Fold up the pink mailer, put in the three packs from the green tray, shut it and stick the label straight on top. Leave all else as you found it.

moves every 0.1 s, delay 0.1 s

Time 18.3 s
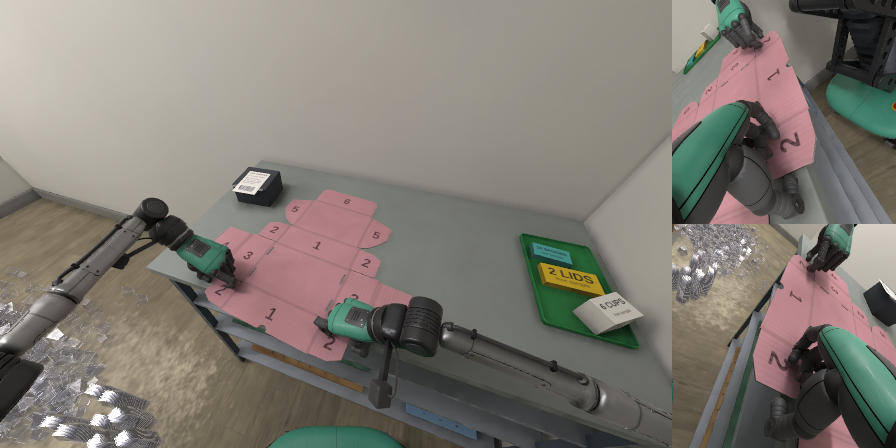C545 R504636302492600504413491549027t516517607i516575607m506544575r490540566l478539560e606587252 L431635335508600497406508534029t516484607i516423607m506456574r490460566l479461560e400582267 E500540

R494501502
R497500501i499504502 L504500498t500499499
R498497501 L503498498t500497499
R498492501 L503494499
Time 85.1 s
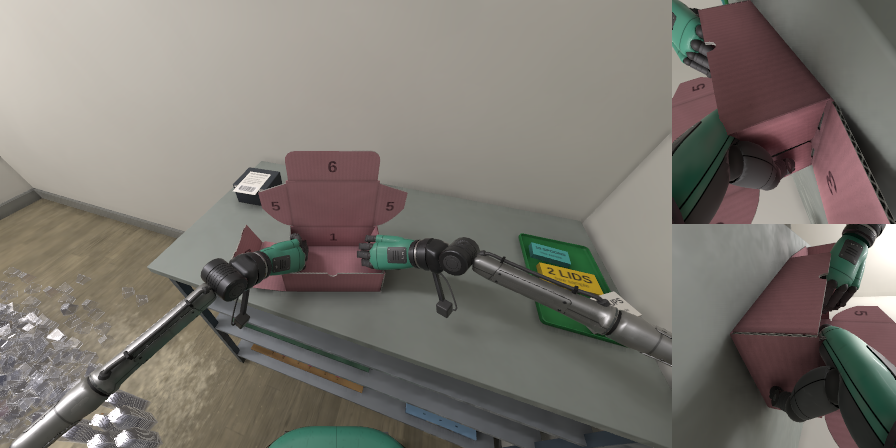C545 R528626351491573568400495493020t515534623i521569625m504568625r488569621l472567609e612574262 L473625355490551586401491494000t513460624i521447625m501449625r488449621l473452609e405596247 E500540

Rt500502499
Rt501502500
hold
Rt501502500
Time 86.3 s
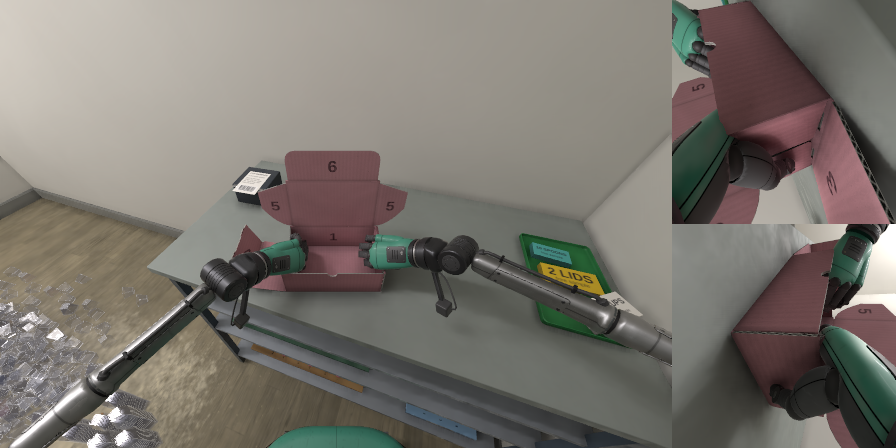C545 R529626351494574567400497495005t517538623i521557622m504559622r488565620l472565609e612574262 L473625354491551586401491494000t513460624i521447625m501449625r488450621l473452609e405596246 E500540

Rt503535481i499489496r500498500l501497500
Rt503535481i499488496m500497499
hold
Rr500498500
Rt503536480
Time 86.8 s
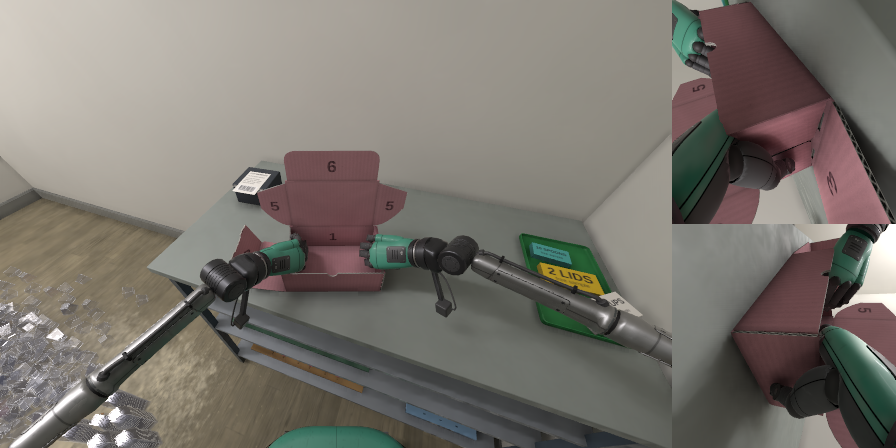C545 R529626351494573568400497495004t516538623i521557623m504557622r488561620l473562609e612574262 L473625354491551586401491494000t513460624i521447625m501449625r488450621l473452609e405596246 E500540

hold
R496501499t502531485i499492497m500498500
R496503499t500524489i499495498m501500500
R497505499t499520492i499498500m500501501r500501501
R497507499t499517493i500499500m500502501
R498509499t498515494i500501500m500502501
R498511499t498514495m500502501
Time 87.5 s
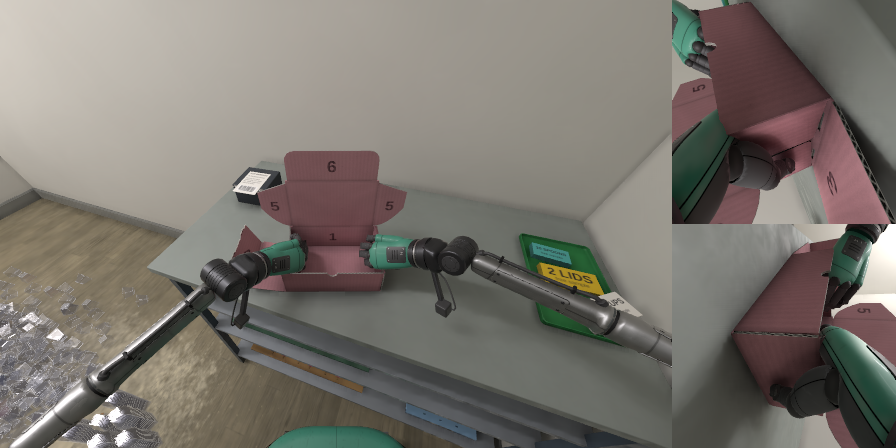C545 R529626351494573568400496495006t516537624i521557624m504559623r488562621l473562609e612575262 L473625354490551586401491494000t513460624i521447625m501449625r488450621l473452609e405596246 E500540

R499513499t498513495i500501500
R499514499t501513496i500499500
R500516499t501512496m500501500
R500518499
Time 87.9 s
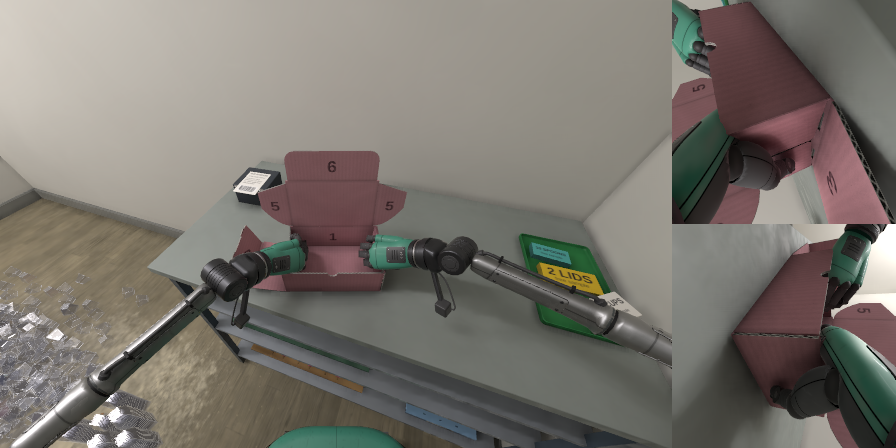C545 R529627351493574567400496495009t515535624i521559624m504560624r488562621l473562609e612575263 L473625354490551586401491494000t513460624i521447625m501449625r488450621l473452609e405596247 E500540

R500519499
Rm500501500
Rt502512496
hold
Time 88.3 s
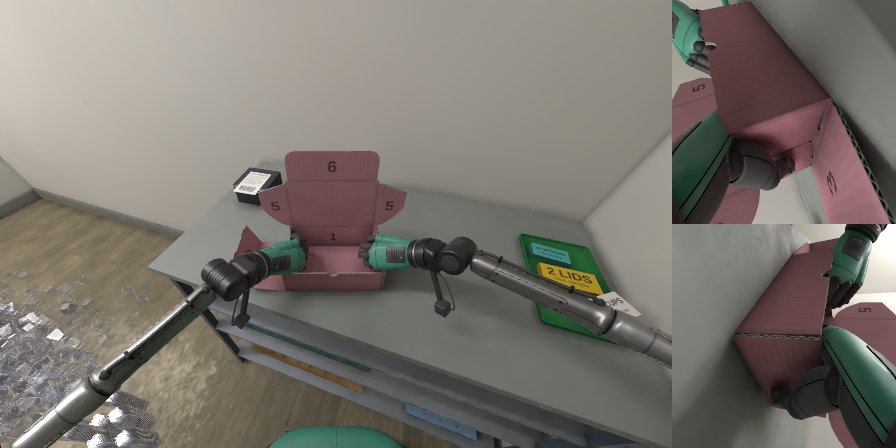C545 R529627351493574567400495495010t514535624i521559624m504562624r488562621l473562609e612575263 L474625355490551586401491494000t513460624i521447625m501449625r488450621l473452609e406596247 E500540

Rt502511497i500499500
Rt502510497
Rt501504499i500499500
Rt500499500i500501500
Rm500501500r500501500l500501500
Rt500499500i500502500r500502500l500502500
Ri500501500m500501500r500501500
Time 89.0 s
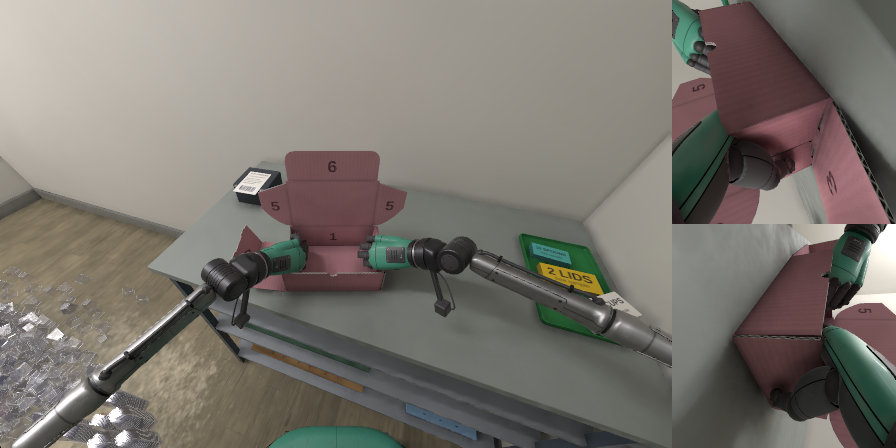C545 R528627351492575566400495494014t513532624i521560624m504562624r488563621l473562609e612575263 L474625354490551586401491494000t513460624i521447625m501449625r488450621l473452609e406596247 E500540

Ri500499500m500499500
Rt501502499i500499500
hold
R502513500t501503499
R503508500
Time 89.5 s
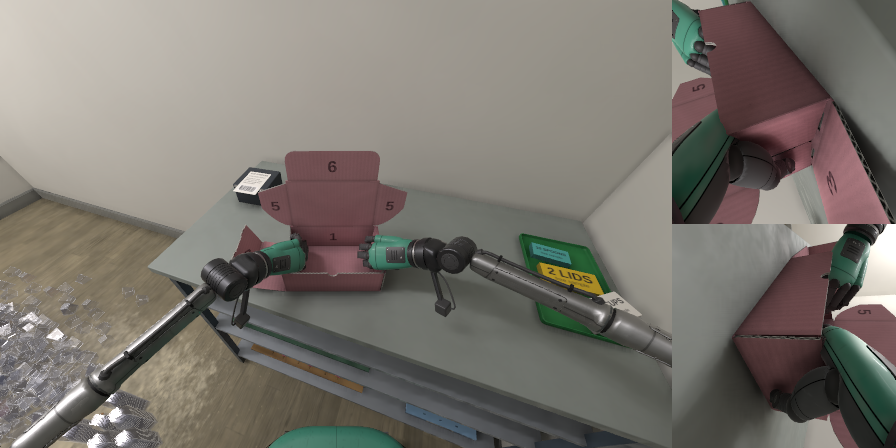C545 R528627351492575566400494493014t513531624i521560624m504562624r488563621l473564609e612575263 L474625354490551586401491494000t513460624i521447625m501449625r488450621l473452609e406596247 E500540

R502504501t501504500
R502500501
R502499501
R501500501t500504499
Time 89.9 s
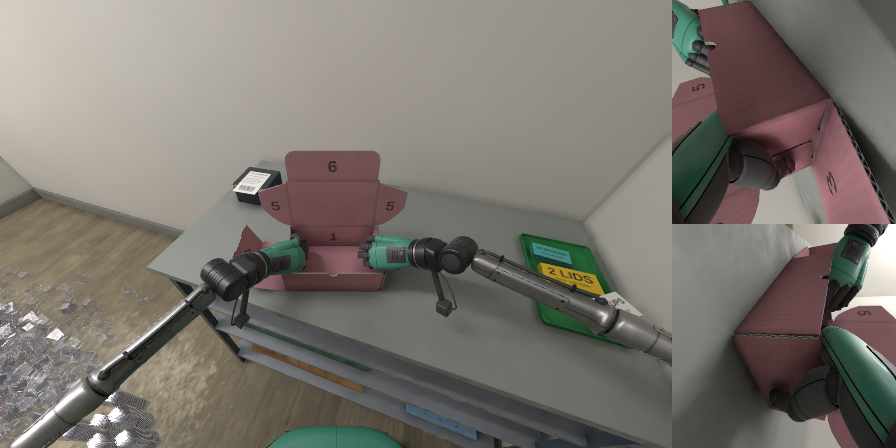C545 R528626350492574567400496493014t515532624i521561625m504561624r488563621l473564609e612574262 L474625354491551585401491494000t513460624i521447625m501449625r488450621l473452609e405596246 E500540

hold
Ri500498499
hold
Rt500501499i500501500m500498501r500497501l500495500
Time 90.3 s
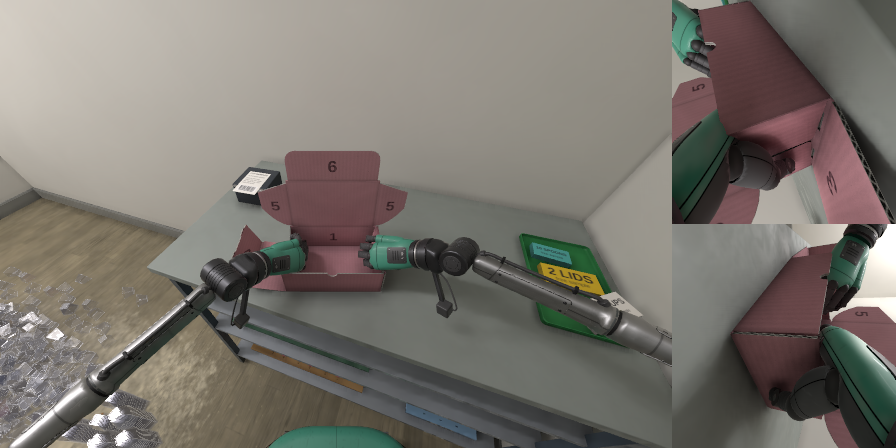C545 R528626350492572568400495493013t515533624i521561625m504561624r488563621l473564609e612574262 L474625354491551586401491495000t513460624i521447625m501449625r488450621l473452609e405596246 E500540

Rt500501500i500502501
Rt499500500i500502501m500497501r500496500l500494500
Rt500501500m500501500r500497500l500499500
Rl500501500
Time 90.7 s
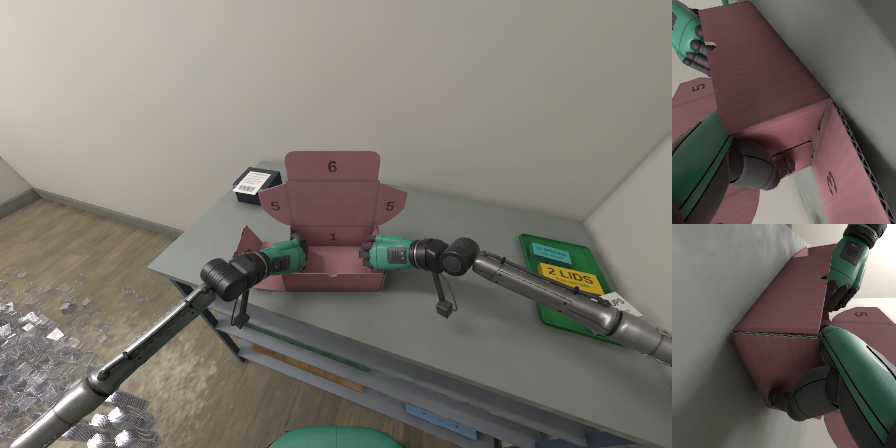C545 R528626350492572569400495493015t515532625i521564626m504560626r488559622l473558609e612574262 L474625354491551586401491495000t513460624i521447625m501449625r488450621l473452609e405596246 E500540

hold
hold
R500505500t500503499i500499499
R500507500t500504499i500498499m500499500
R500509500t500505499r500498500
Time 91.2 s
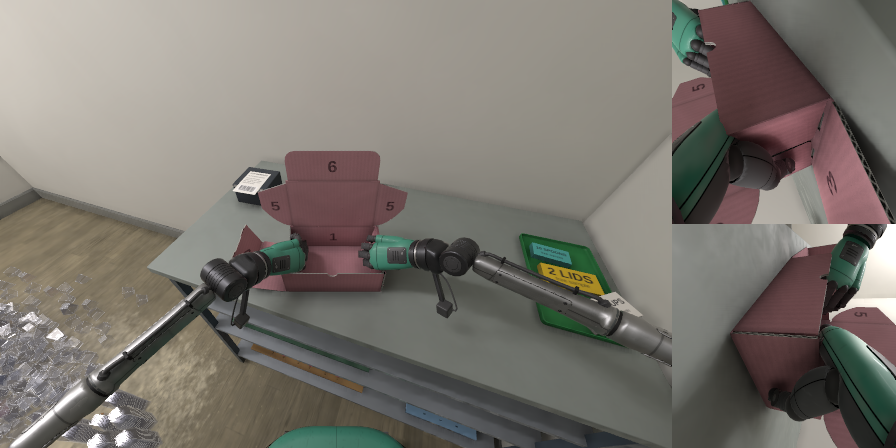C545 R528626350491572569400495493016t515532624i521564626m504562625r488559622l473560610e612574262 L474625354491551586401491495000t513460624i521447625m501449625r488450621l473452609e405596246 E500540

R500510500
R500512500m500499500 Lt506463479i499520490m504511493r500503499
R500514500i500499500
R499516500
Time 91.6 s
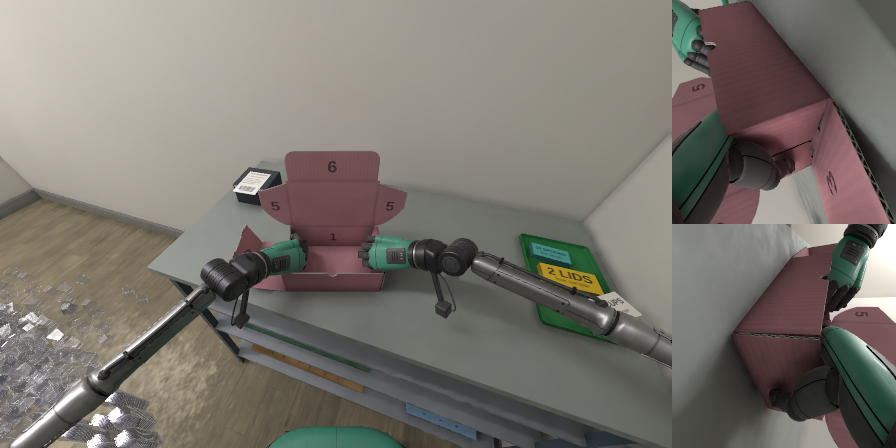C545 R528626351491573568400495493015t514532624i521563625m504561625r488557622l473560610e612575262 L473625354491551586401491494000t513460624i520447625m505448626r488449621l473452609e405596246 E500540

R499517500 Lm498513493
hold
R500516500 L498510503
Lt507463479m501512493r501504498
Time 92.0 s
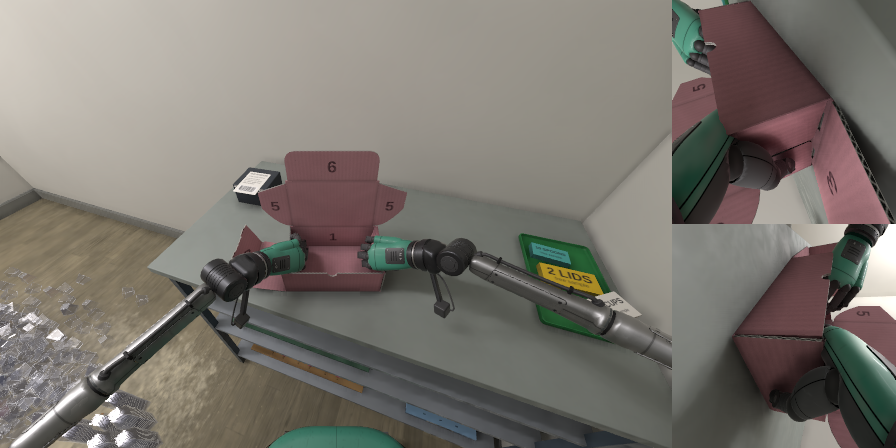C545 R528627351492573568400495493015t513531625i521562625m504560625r488557622l473560610e611575263 L473625355491551586401491494000t513460624i520447625m504448625r487449621l473452609e405596247 E500540

hold
hold
Rt503515496i500495499m500497499r500499499
Rt505528489i499488496m500494497r500498499
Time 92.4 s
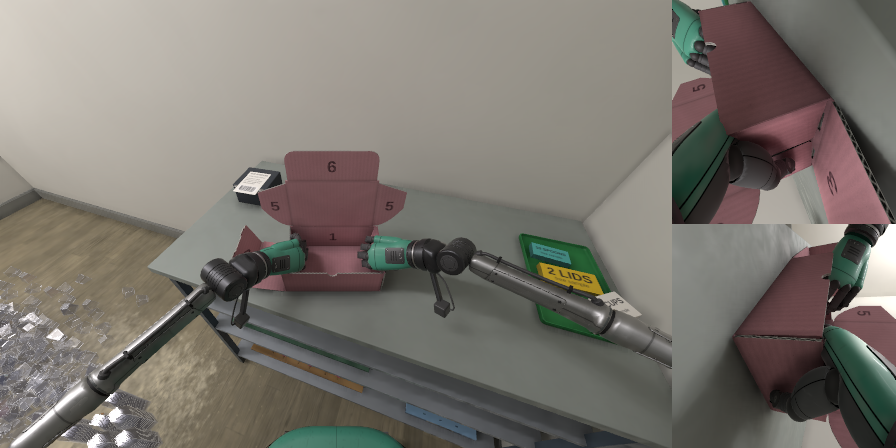C545 R528627351492574567400495493013t513532625i521561625m504560625r488557622l473560610e611575263 L473625355491551586401491494000t513460624i520447625m506448625r488450621l473452609e405596247 E500540

Rt507540480i499481492m500490495r500497498
Rr500495498
Rt507539480i499482492l500499500
Rt507539480i499482493 Lm499513492
Rr501495498
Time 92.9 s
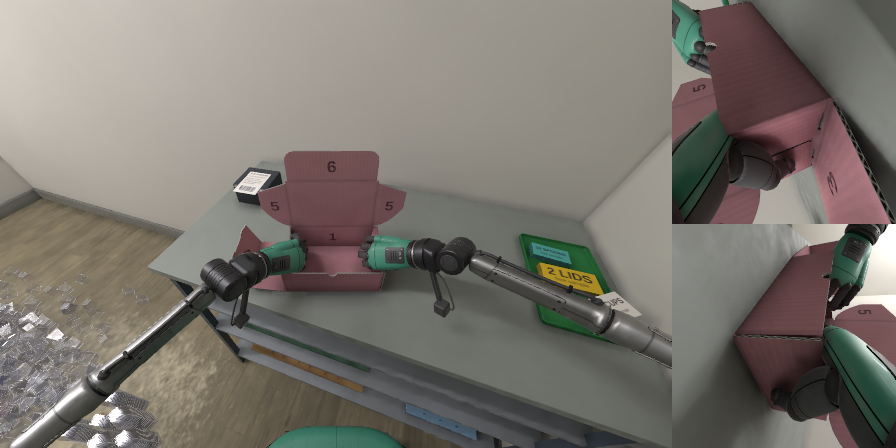C545 R528627351492574567400495494010t513534624i521560624m503559624r487557621l473559609e611575263 L473625355491551586401491494000t513460624i520447625m506448625r488450621l473452609e405596247 E500540

Lm500512493
Lt508462479m503508496
R500514500
R500511500 Lm500511494
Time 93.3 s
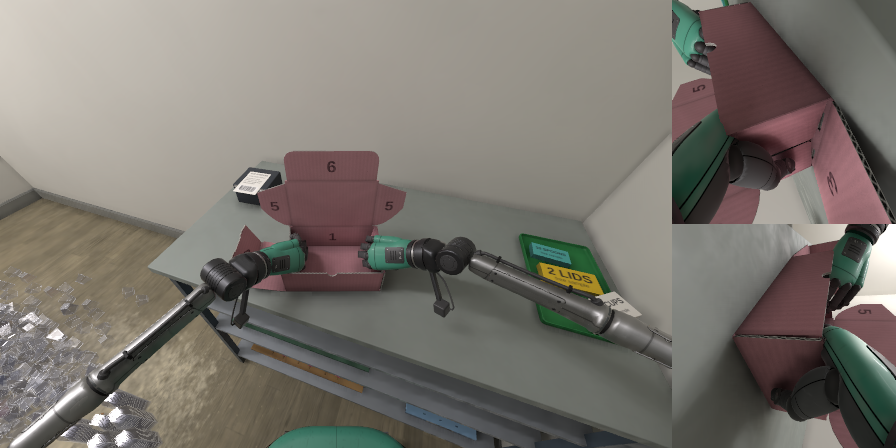C545 R528627351492574567400495494010t513534624i521559625m504558624r487557621l473559609e611575263 L473625354491551586401491495000t514460624i520447625m505448625r488450621l473452609e405596247 E500540

R500507500
R499503500
R499500500m501493497
Ri499488494
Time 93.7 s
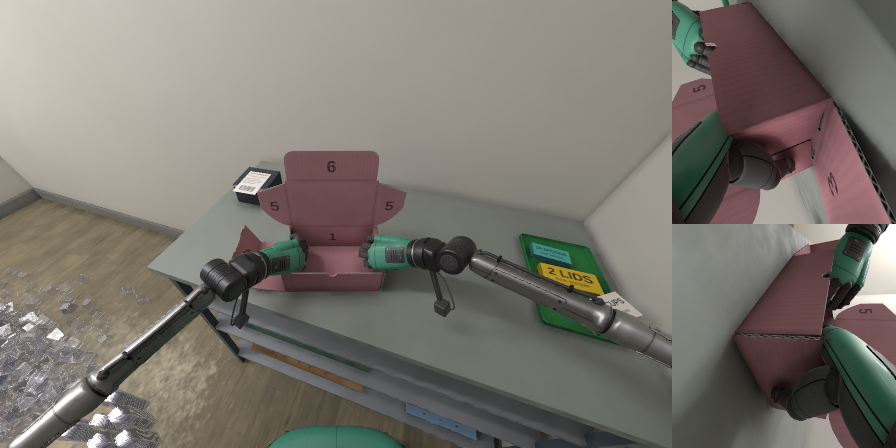C545 R528627351494574567400496495004t514536624i521554623m504555623r488555621l473559609e611575262 L473625354491551586401491495000t513459624i520447625m503449625r488450621l473452609e405596246 E500540

Rm501496498
R498501499m500496498
Rt505537480
hold
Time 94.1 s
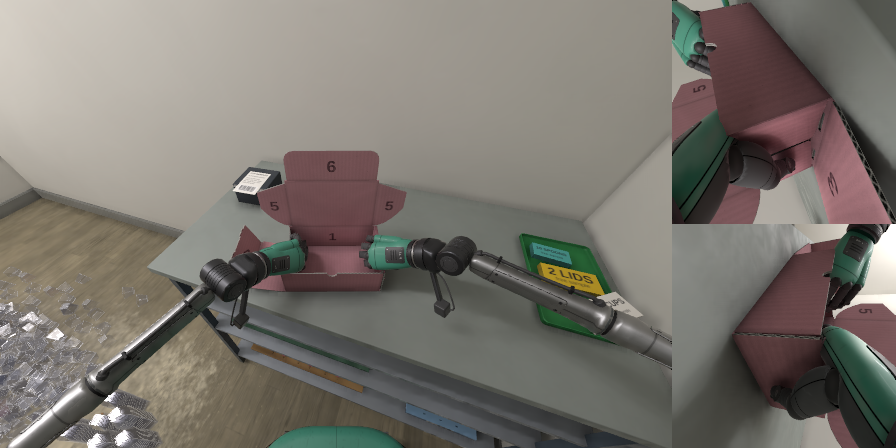C545 R528627351494574568400497495004t514536624i522555623m504555623r488555621l473559609e611575262 L473625354491551586401491495000t513459624i520447625m503449625r488450621l473452609e405596246 E500540

hold
R498503499t504534483i499491496m500497499
R498505499t503527488i499495498m500499500r500498499
R498507499t502523491i499497499m501500500r500499500
R498509499t501519492i499499499m500501500
R499511499t501517494i499500500
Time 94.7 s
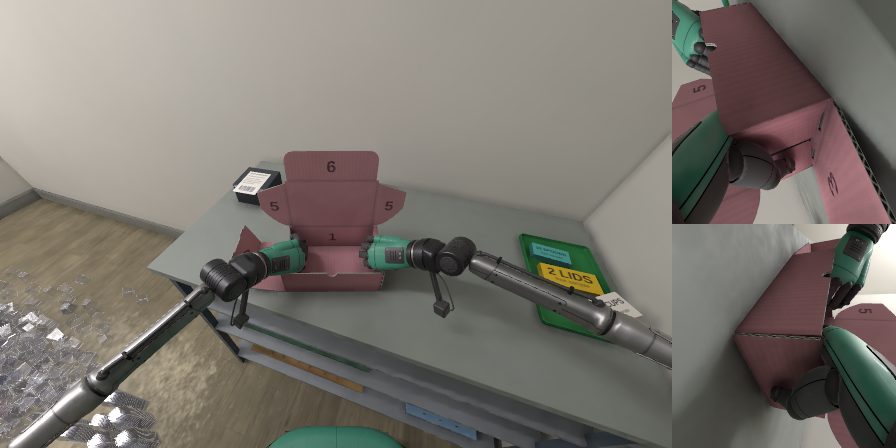C545 R528627351494573568400496495005t514535624i521555623m504555623r488555621l473559609e611575262 L473625354491551586401491495000t514459624i520447625m503449625r488450621l473452609e405596246 E500540

R499512499t501516494i500501500r500499500
R499514499t503514495i500499500
R499516499t503513496i500499500m500501501r500501500
R499517499i499500500
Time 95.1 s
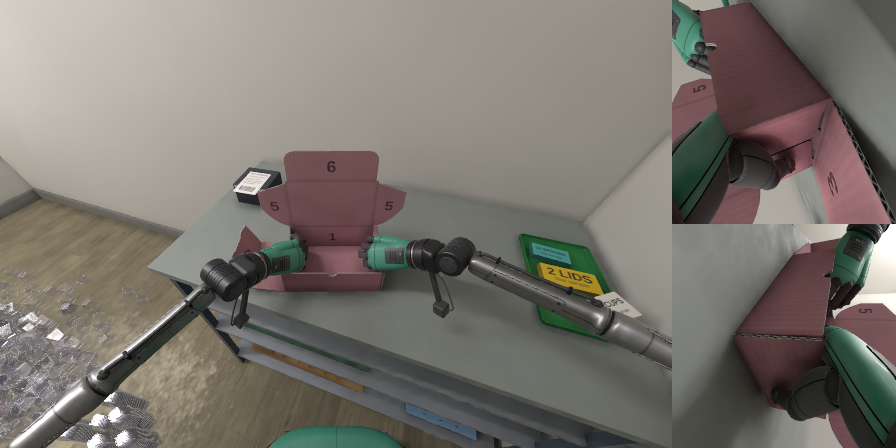C545 R528627351493574567400496495007t514534624i521555623m504556623r488555621l473559609e611575263 L473625354491551586401491495000t514459624i520447625m503448625r488450621l473452609e405596247 E500540

R500519499t503513496i500501500
Rt503513496r500499500
hold
Rt503512497
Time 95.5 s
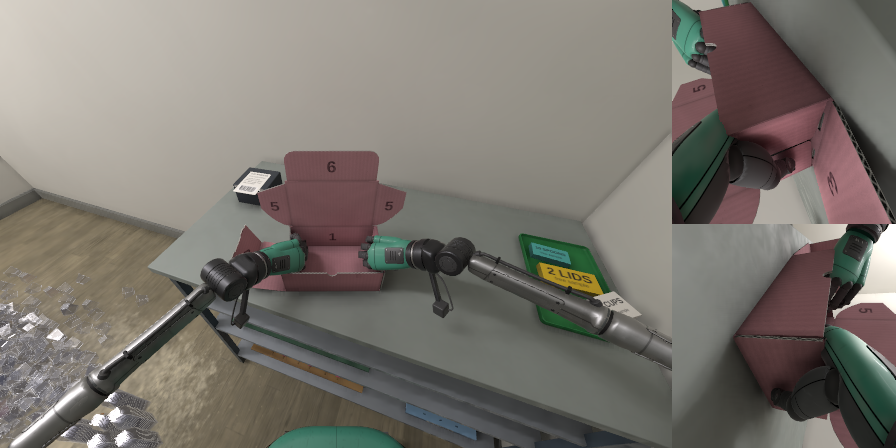C545 R528627351493574567400496495008t513534624i521556623m504557624r488555621l473559609e611575263 L473625355491551586401491495000t513459624i520447625m503448625r488450621l473452609e405596247 E500540

hold
Rr500501500
Rt504511497i500501500m500501500
R500518500t503505498i500504501m500503500r500505500l500503500
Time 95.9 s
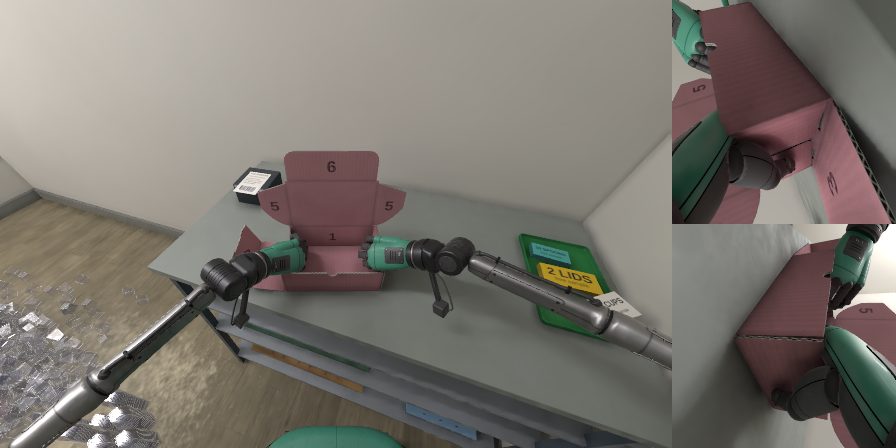C545 R528627351493574567400495495008t512533624i521556623m504557624r488555621l473559609e611575263 L473625355491551586401491495000t514459624i520447625m503448625r488450621l473452609e405596247 E500540

Rt503499500i500506502m500506501r500508500l500507500
Rt503497500i500506502m500506501r500508500
Rt503497500l500505500
Rt503499500
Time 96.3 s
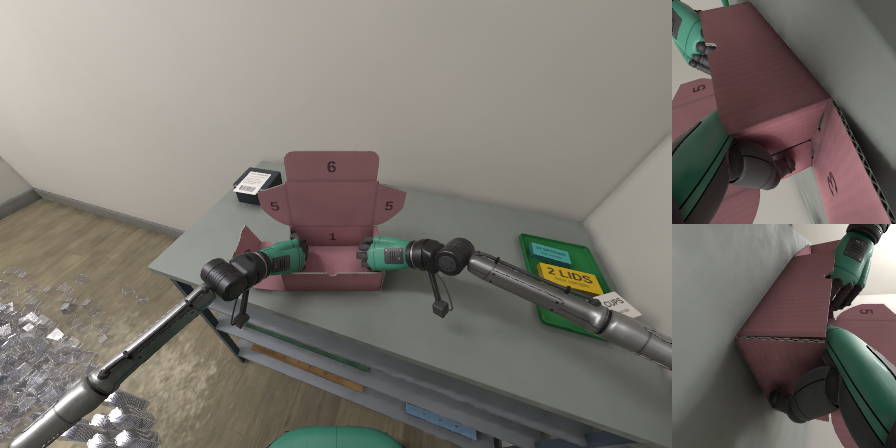C545 R527628351492574566400495494019t514529624i521563625m504563625r488563621l473565610e611575263 L473625355491551586401491495000t514459624i520447625m503448625r488450621l473452609e405596247 E500540

Rt502500500
hold
R502514500
R503509500
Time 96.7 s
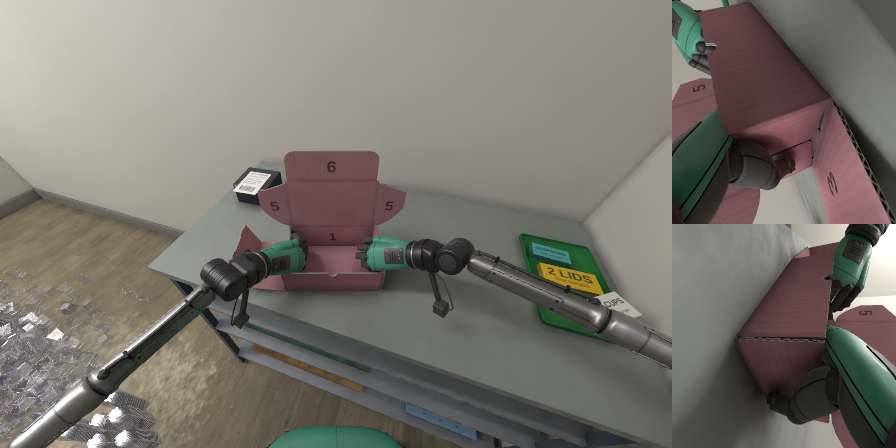C545 R527628351491574566400494493020t516528624i521563626m504564625r488564621l473566610e611575263 L473625354491551586401491495000t514459624i520447625m503448625r488450621l473452609e405596247 E500540

R502504501t500502500
R502500501
R502498501t499501500
R501499501
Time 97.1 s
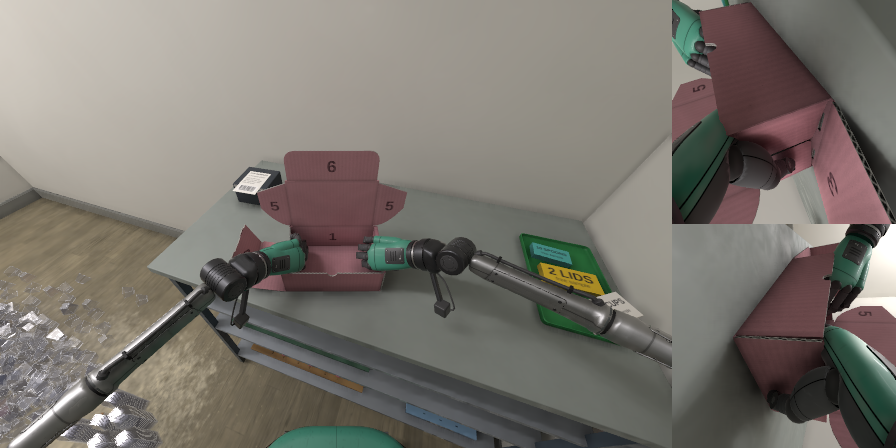C545 R528627350492574567400495493019t516530625i521563626m504564625r488564621l473566610e611575262 L474625354491551586401491495000t514459624i520447625m503449625r488450621l473452609e405596246 E500540

hold
hold
Rt500503500i500497500m500497500r500498500l500497500
Rt500505500i500495500m500495500r500496500l500494500
Rt500505500i500494500
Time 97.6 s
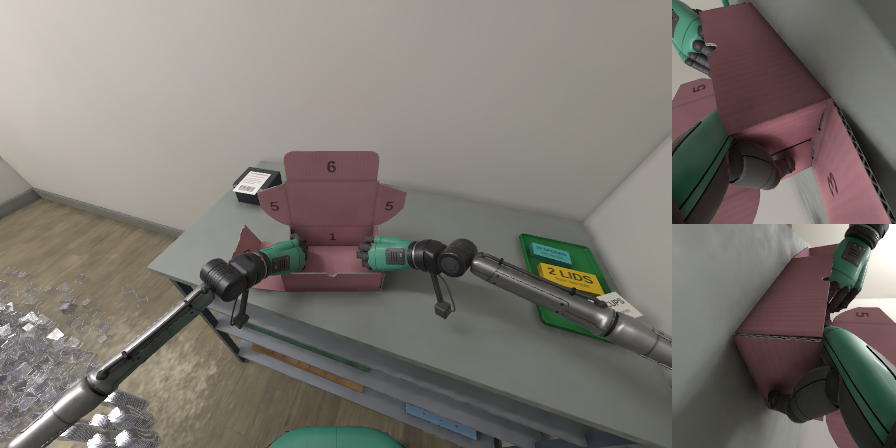C545 R528626350491572569400495492018t515530624i521563626m504563625r488564621l472566610e612575262 L473625354491551586401491495000t514459624i520447625m503449625r488450621l473452609e405595246 E500540

Rt500500499i500494500m500495500r500496500l500494500
Rt500499500i500494500m500495500r500496500l500494500
Ri500494500m500495500r500496500l500494500
Ri500495500m500495500r500496500l500495500
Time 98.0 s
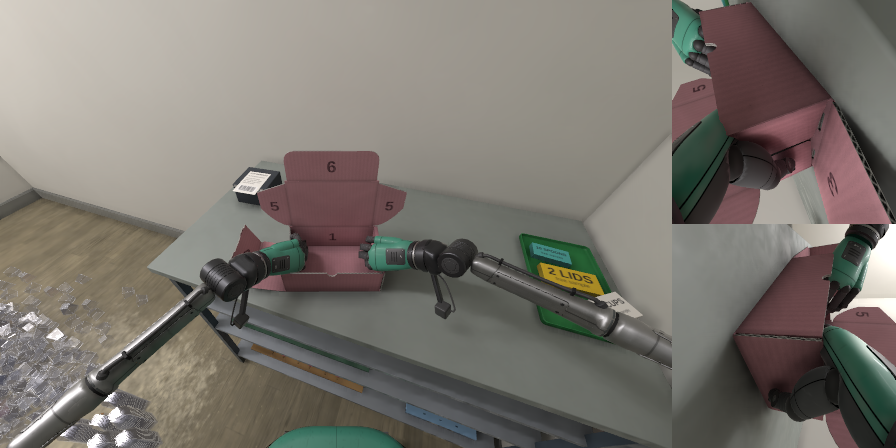C545 R528627350492572569400495493010t515531625i521555626m504556625r487558621l472557610e612575262 L473625354491551586401491495000t514459624i520447625m503449625r488450621l473452609e405595246 E500540

Rt500502500i500498499m500497500r500495500l500496500
Rt500504499i500498499m500501500r500492500l500496500
Ri500498499
hold
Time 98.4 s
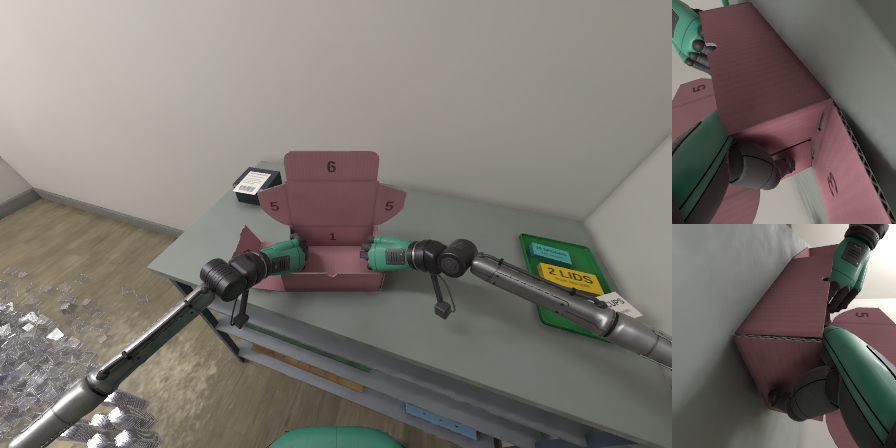C545 R527626350491572569400495492007t515531625i521552626m504554625r487552622l472552610e612575262 L473625354491551586401491495000t514459624i520447625m503449625r488450621l473452609e405596246 E500540

Ri500500499r500499500
Ri500500499r500499499
hold
R501502501t501509498i500498499m500499499r501498499 L498509503502499500500t503480491i500510495m501506497r500502499
R501504501t502515495i500495497m500497498l501499499 L498508503500499500500t501500500i500501500m500501500r500501500
R501505501t502522493i499491496m500495498r501497499 L498506503499499500500t500501500i500499500m500499500r500499500l500499500
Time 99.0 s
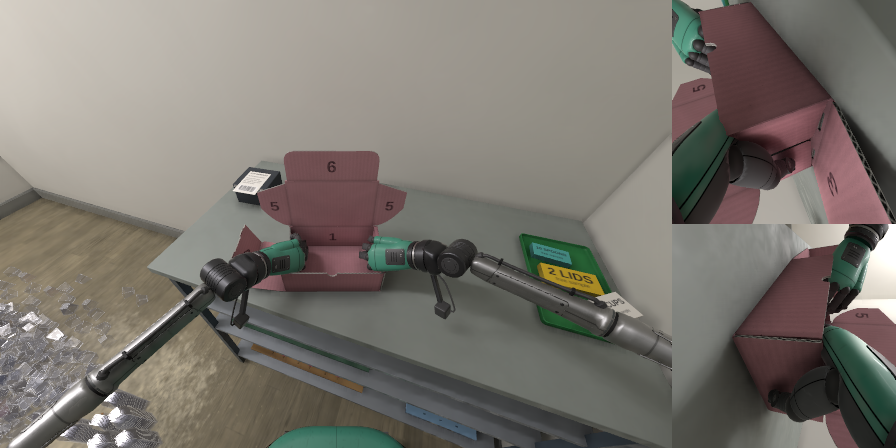C545 R527627350491572569400495492007t515531625i521551626m504555625r487551622l472551610e612575262 L473625354491551585401491494000t513460624i520447625m503448625r488450621l473452609e405596246 E500540

R501506501t502522492i499491495 L498505503498499501500t500501500i500498500m500498500r500498500l500498500
R501507501t502523492i499490495m500496499 L499503503497499501500t501501500i500497500m500497500r500497500l500497500
R501509501 L499501503496499500500t501501500i500497500m500497500r500497500l500496500
Rt503522493 L500500502t502508500i500492500m500490500r500489500l499490501
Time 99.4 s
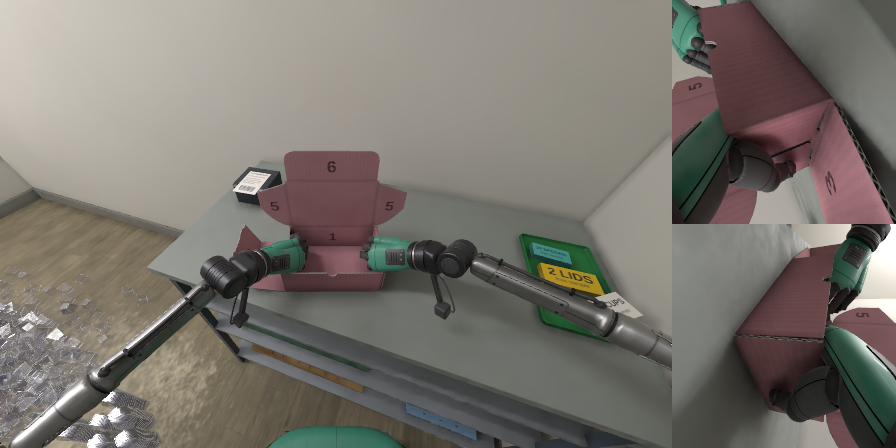C545 R528627350491572569400495492004t515532624i521551625m504552624r487551622l472552609e612575262 L473626354489555583401490494003t513463624i520444625m503446625r488447621l473450609e405595247 E500540

R501509500i499490496 L500500502499500500500t502509500r500491500l499487501
Lt501507500r500492500
Lt500502500i501498501m501498500l500493500
Ri500488496 Lt500499500r500498500
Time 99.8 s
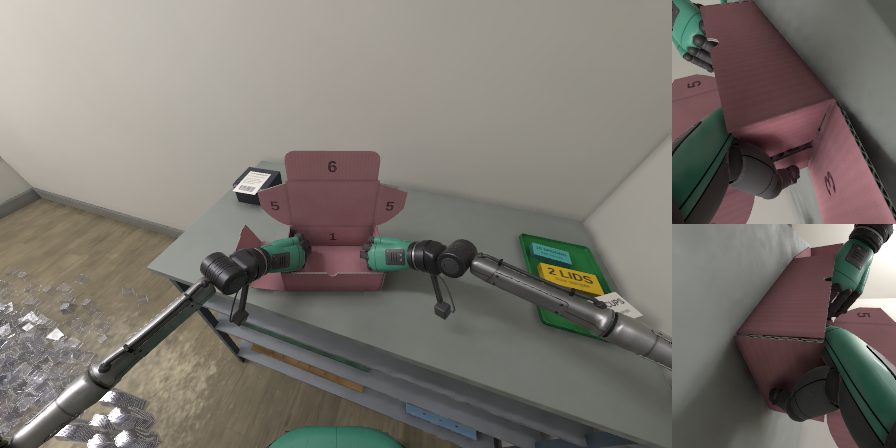C545 R528627350491572569400495492004t514532624i520552625m504552624r487551622l472551609e612575262 L473626354489556582401490494019t515471624i520437625m503437625r488438621l472437610e405595248 E500540

hold
hold
L500501502
L501502503
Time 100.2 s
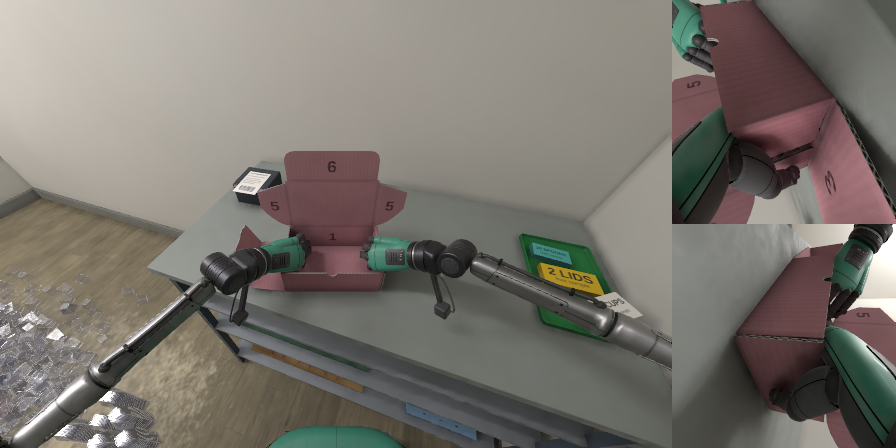C545 R528627350491572569400495492004t515532624i523551626m504552624r487551622l472551609e612575262 L473626354489556582401490494018t515470624i521437626m504437625r488436621l472435609e405595248 E500540

hold
hold
L500500501
hold
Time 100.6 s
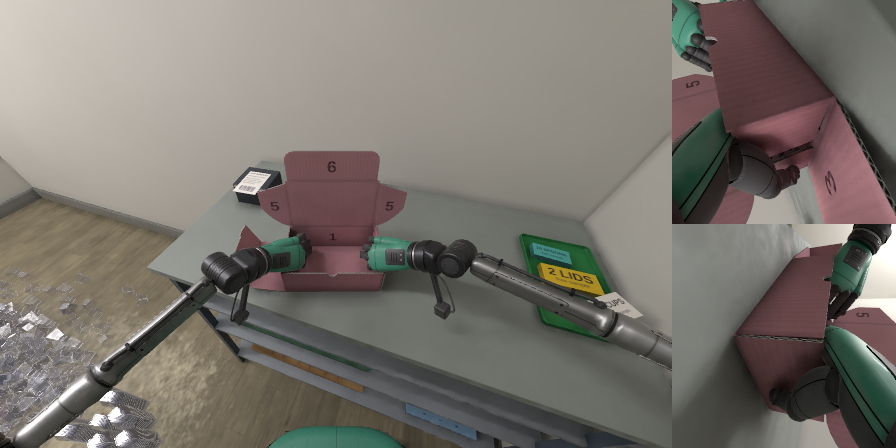C545 R528627350491572569400495492004t515532625i523551626m504552624r487551622l472551609e612575262 L473626355489556582401490494018t515470624i521437626m504437625r488436621l472435609e406595248 E500540

L500499501498500499500t500502500i500498500m500498500r500498500l501497500
L499492498492502497500t500508500i500492500m500492500r500492500l501492500
L498483496486504494500t500502500i500498500m500498500r500498500l500498500e488487514
L498477495482505493500t500506500i500494500m500494500r500494500l500494500
L498478496481504493500t500509500i500492500m500492500r500492500l500491500
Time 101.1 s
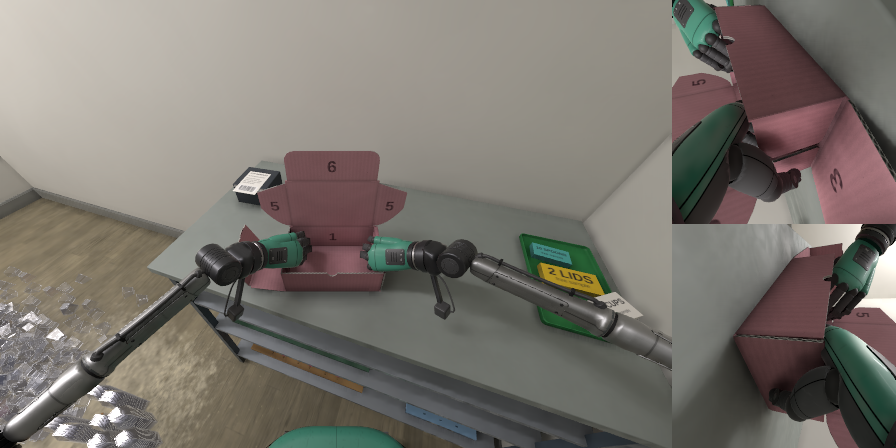C545 R528627350491572569400495492004t515532624i523551626m504552624r487551622l472551609e612575262 L473623353494564577400494497028t515474624i521432626m504432626r487431621l473429610e403592251 E500540

L499478497480502495500t500515500i500485500m500485500r500487501l500485500
L499480498479500498500t500518500i500483500m500483500r500485501l500483499
L500481498478499499500t500518500i500482500m500482500r500483500l500485498
L500481499478498500500t500518500i500482500m500482500r500482499l500486496
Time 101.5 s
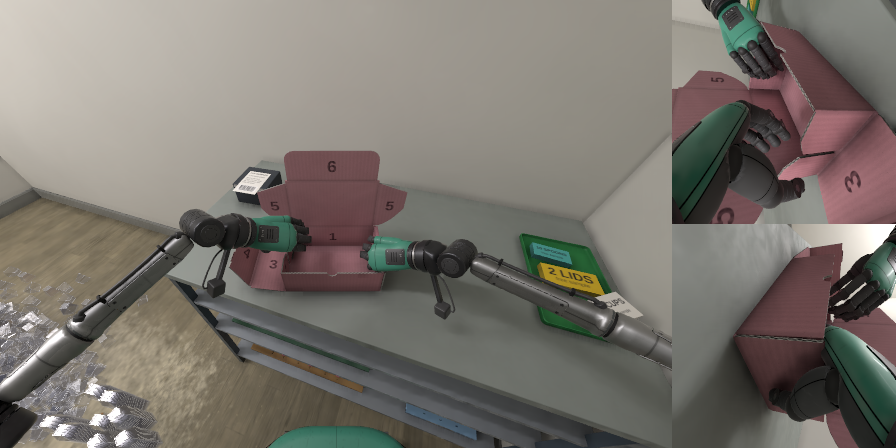C545 R528627350491572569400495492004t515532625i523551626m504552624r487551622l472551609e612575262 L472614350501584554400500501059t515490625i521416626m504416626r487417622l472412609e402587262 E500540

L500482499479498500500t500518499i500485500m500482500r500480499l500488495
L498482499480499499500t500514499i500490499m500486500r500487500l500491496
L489484499483500492500i500493498m500492499l500493496
L477485501487501486500r500497500
